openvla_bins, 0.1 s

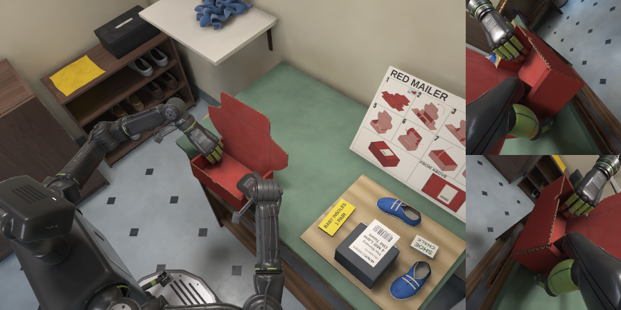R 68 138 1141, 31 46 83, -63 -55 54, 7, tips 16 37 123, 21 58 124, 4 61 124, -13 61 122, -28 62 110. L -76 11 1265, 30 47 83, -65 -54 54, 5, tips 16 -37 124, 20 -58 125, 4 -58 124, -12 -56 121, -27 -56 109. Base. Camera 1025, -17 -59 -79

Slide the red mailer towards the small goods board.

131 125 130 129 127 126 0 128 128 128 128 128 128 128 128 128 128 128 128 129 127 127 128 128 128 128 127 128 0 128 128 128 128 128 128 128 128 128 128 128 128 128 128 128 128 128 128
